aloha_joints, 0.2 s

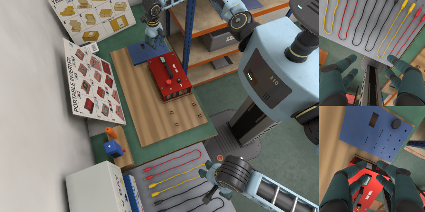R joints 52 97 -49 107 -85 91 -13, 376 -477 139, 0 1 -100, -91 -42 0, 20, tips 18 -18 131, 19 18 131, -19 18 131, -19 -18 131. L joints 110 63 -99 116 -78 94 -12, 419 242 183, 0 0 -100, 43 -90 0, 66, tips 18 41 131, 19 -41 131, -19 -41 131, -19 41 131. Torso joints 681. Base. Camera 578 235 896, -10 -43 -90, -93 36 -6
[1.919, 1.099, -1.725, 2.026, -1.360, 1.639, -0.208, 0.59, 0.018, 0.041, 0.131, 0.019, -0.041, 0.131, -0.019, -0.041, 0.131, -0.019, 0.041, 0.131, 0.901, 1.700, -0.863, 1.871, -1.478, 1.584, -0.229, 0.18, 0.018, -0.018, 0.131, 0.019, 0.018, 0.131, -0.019, 0.018, 0.131, -0.019, -0.018, 0.131, 0.681, 0.000, 0.000, 0.000]

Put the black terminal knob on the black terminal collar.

[1.919, 1.099, -1.725, 2.026, -1.360, 1.639, -0.208, 0.59, 0.018, 0.042, 0.131, 0.019, -0.041, 0.131, -0.019, -0.041, 0.131, -0.019, 0.041, 0.131, 0.889, 1.740, -0.882, 1.746, -1.459, 1.567, -0.780, 0.18, 0.018, -0.018, 0.131, 0.019, 0.018, 0.131, -0.019, 0.018, 0.131, -0.019, -0.018, 0.131, 0.681, 0.000, 0.000, 0.000]
